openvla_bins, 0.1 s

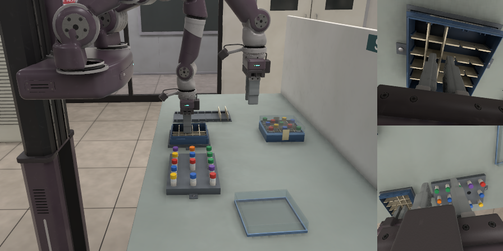R 189 -82 1004, 1 93 36, 1 36 -93, 36. L -5 12 1265, 1 93 36, 0 -36 93, 16. Base. Camera 510, -1 -93 -35

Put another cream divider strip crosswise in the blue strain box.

128 128 128 128 128 128 97 128 126 128 128 127 128 43 128 128 128
